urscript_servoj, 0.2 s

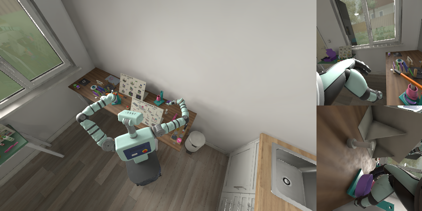R joints 2 87 3 74 -51 72 14, 499 -543 102, 74 3 -67, -4 100 0, 60, tips 14 3 105, 17 73 105, 3 78 105. L joints 142 59 -101 102 -146 121 -74, 602 180 381, 57 -6 -82, -26 -96 -11, 56, tips 13 -5 104, 17 -74 105, 4 -74 105. Torso joints 145. Base. Camera -330 -58 1370, 54 -21 -82, -34 -94 2
servoj([0.0331, 1.5205, 0.0465, 1.2979, -0.8974, 1.2630, 0.2389]) # right
rq_move(65) # right
set_thumb([0.014, 0.003, 0.105]) # right
set_index([0.017, 0.073, 0.105]) # right
set_middle([0.003, 0.078, 0.105]) # right
servoj([2.4842, 1.0379, -1.7684, 1.7787, -2.5534, 2.1091, -1.2851]) # left
rq_move(77) # left
set_thumb([0.013, -0.005, 0.104]) # left
set_index([0.017, -0.074, 0.105]) # left
set_middle([0.004, -0.074, 0.105]) # left
set_torso([0.145])
set_base([0.000, 0.000, 0.0000])

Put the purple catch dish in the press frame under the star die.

servoj([0.0318, 1.5200, 0.0477, 1.2965, -0.8968, 1.2645, 0.2365]) # right
rq_move(112) # right
set_thumb([0.015, 0.013, 0.105]) # right
set_index([0.018, 0.065, 0.105]) # right
set_middle([0.004, 0.075, 0.105]) # right
servoj([2.4869, 1.0369, -1.7688, 1.7810, -2.5536, 2.1121, -1.2845]) # left
rq_move(76) # left
set_base([-0.006, -0.004, 0.0005])
